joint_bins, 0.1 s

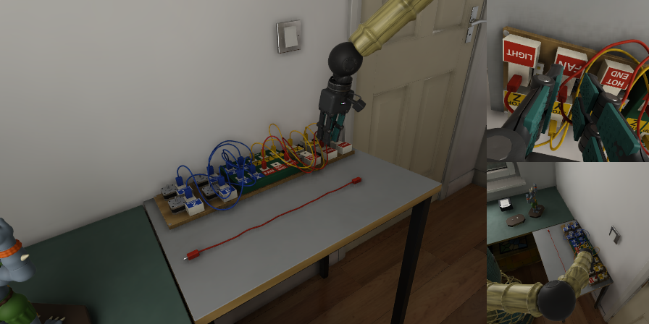R joints 129 37 27 110 -79 -41 63, 747 -267 808, 21 2 -98, 12 99 4, 23. Torso joints 544. Base. Camera 182 390 1174, 76 -46 -46, -56 -82 -11

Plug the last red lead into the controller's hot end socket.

131 134 134 126 147 117 118 52 128 128 128 128
